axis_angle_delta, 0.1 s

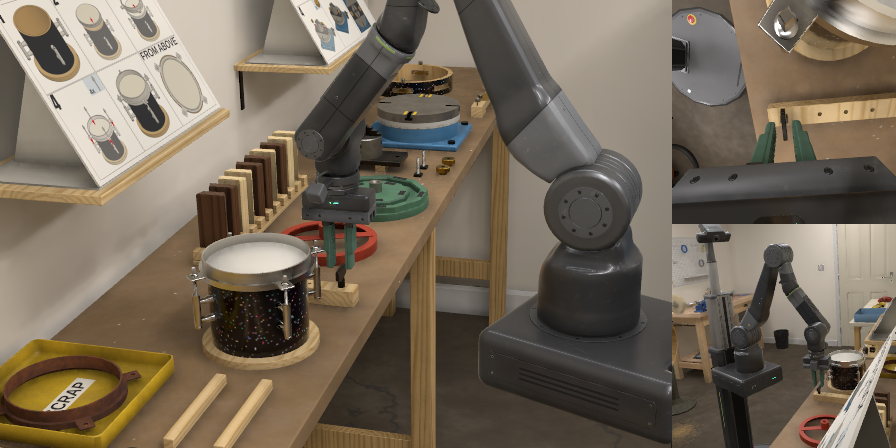R 475 53 917, 0 1 -100, 93 37 0, 20. Base. Camera -594 1350 1618, 60 -72 -36, -78 -63 -3

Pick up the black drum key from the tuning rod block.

position: 0.1 0.0 -1.3
base: 0.0 0.0 0.0
